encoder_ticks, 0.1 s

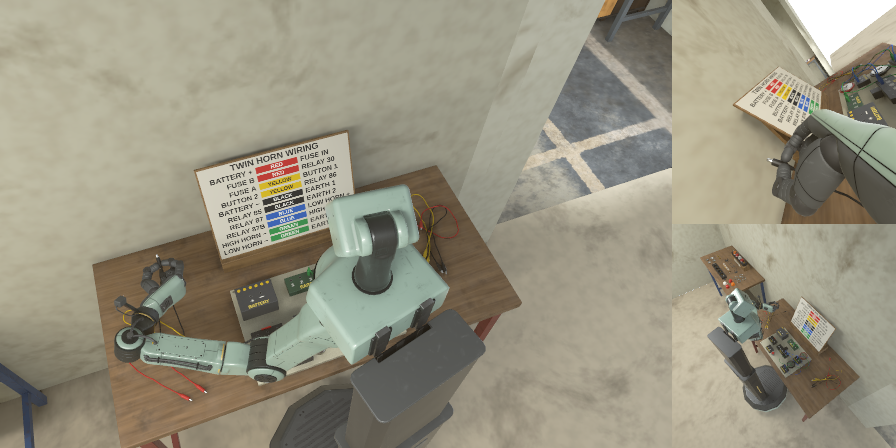R joints -53 22 82 -80 -104 162, 599 264 231, 96 -16 -24, -18 -98 -6, 0, tips 22 43 129, 25 67 130, 8 54 76, -13 51 67. Torso joints 690. Base. Camera -286 315 1574, 45 -33 -83, -56 -83 3
1443,2303,2986,1138,869,3891,0,22,43,129,25,67,130,8,54,76,-13,51,67,690,0,0,2048

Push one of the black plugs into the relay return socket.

1419,2299,2999,1037,864,3912,0,23,52,125,26,58,125,8,54,76,-14,51,67,690,0,0,2048
